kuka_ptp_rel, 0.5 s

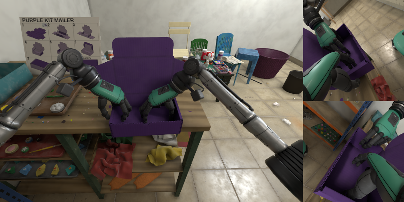R joints 68 22 -43 79 80 -87 -52, 566 -39 816, 0 1 -100, -4 100 1, 80, tips 15 -2 124, 24 94 126, 6 94 125, -10 40 65, -21 39 59. L joints 66 31 -38 89 79 -95 -46, 548 118 845, -1 10 -99, -4 99 10, 36, tips 15 -27 124, 24 -78 126, 6 -79 126, -10 -40 66, -22 -39 60. Torso joints 156. Base. Head -2 26. Camera 197 -2 1205, 77 -3 -64, -3 -100 1

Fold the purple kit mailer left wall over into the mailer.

R: GRIP(77.8)
L: PTP_REL {A1 0.41, A2 -0.17, A3 -0.58, A4 -0.32, A5 -0.50, A6 -0.54, A7 0.29}
L: GRIP(29.5)
L: SET_thumb({thumb_x 0.2, thumb_y -3.7, thumb_z 0.0})
